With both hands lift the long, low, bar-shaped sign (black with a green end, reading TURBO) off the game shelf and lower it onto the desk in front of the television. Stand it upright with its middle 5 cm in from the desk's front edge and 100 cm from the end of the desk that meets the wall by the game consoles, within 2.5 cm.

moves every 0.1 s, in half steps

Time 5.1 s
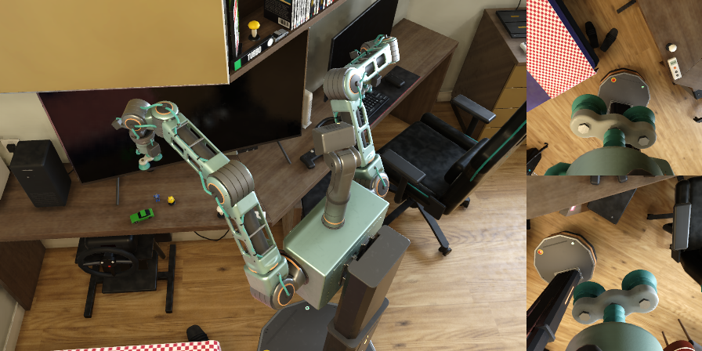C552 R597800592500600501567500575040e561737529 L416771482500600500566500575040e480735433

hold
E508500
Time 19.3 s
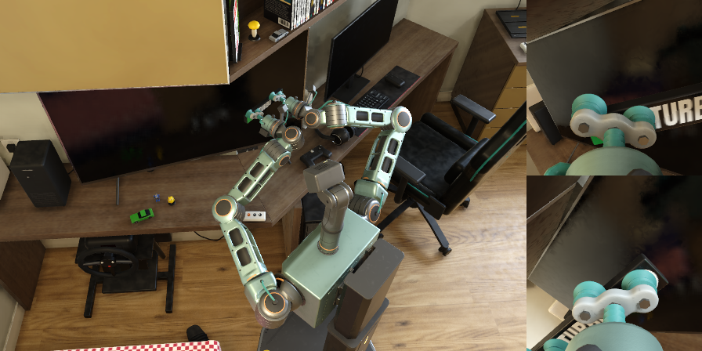C552 R513800589425501567558550564000e623812567 L491801565425501566558550565000e471836482

R500502500
hold
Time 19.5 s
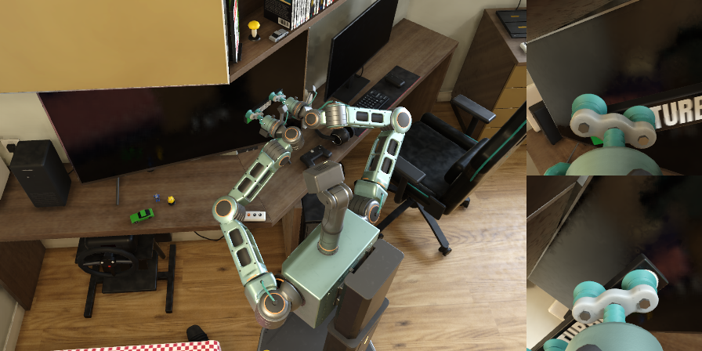C552 R513800589425501567558550564000e623813566 L491801565425501566558550565000e471836482

hold
hold
hold
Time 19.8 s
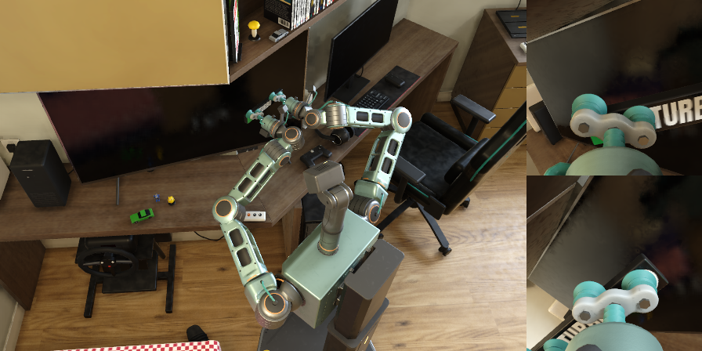C552 R513800589425501567558550565000e623813566 L491801565425501566558550565000e471836482

R490510501 L488510500
R478520502 L478520502
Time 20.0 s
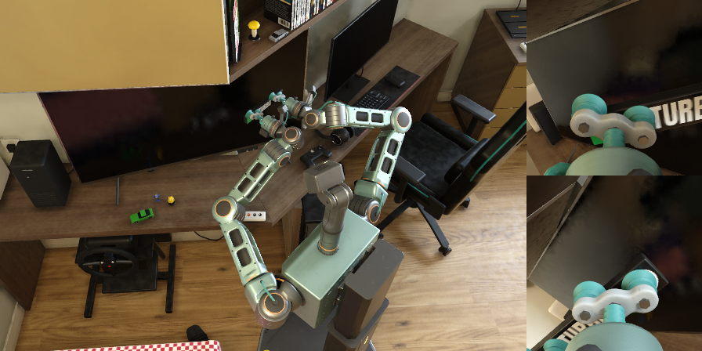C552 R512801589425501567558550564000e623813567 L490802565425501566558550565000e471837481

R466532504 L466534504
R456542505 L453544506
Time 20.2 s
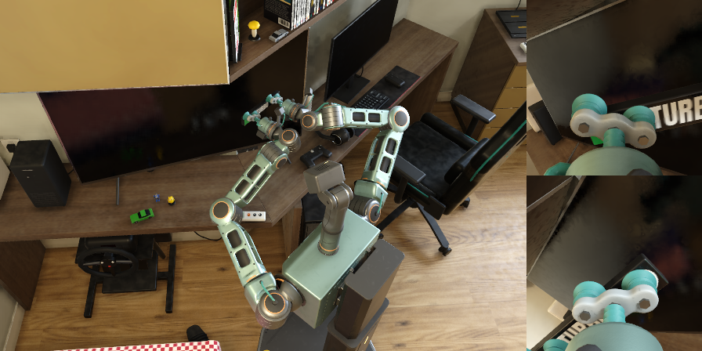C552 R509804589426501567558550564000e620812568 L487805565425501566558550565000e468839480

R447550504 L444552505
R441558503499498502500 L437560506
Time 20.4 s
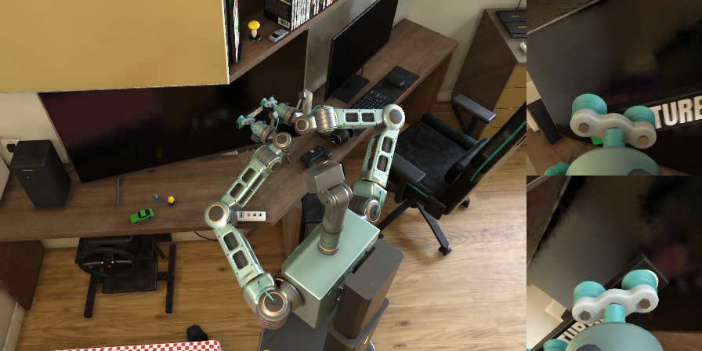C552 R505808590426500567558550564000e616812569 L483809566425501567558550564000e463841478

R435566502 L431568504501500503500
R429572499500500500500 L425574503
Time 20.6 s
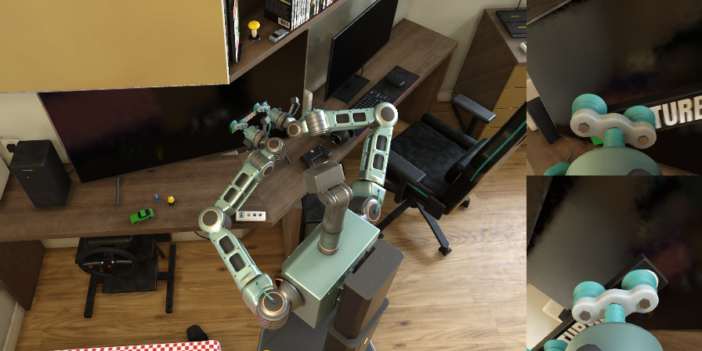C552 R496817590426501567558550564000e609811571 L474818566426501567558550564000e457845475

R428574498500500500500 L423574502500500500500
R429574496502502501500e420514519 L423574502500502500500
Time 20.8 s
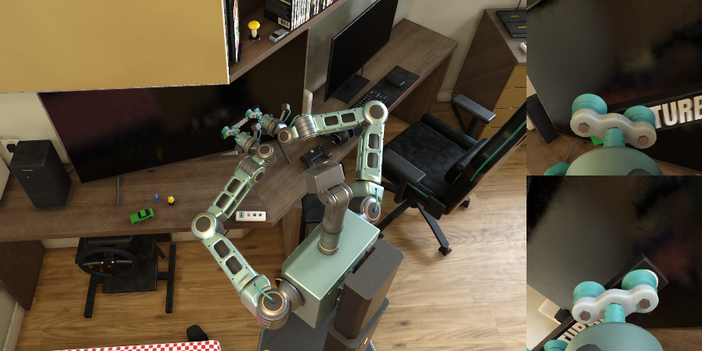C552 R488825590427501568559550563000e600811572 L466826566427501568560550563000e451849471

R431574493502502501500e419518516 L424574500501502503500
R432574491500502500500e416518510 L425574499501502503500
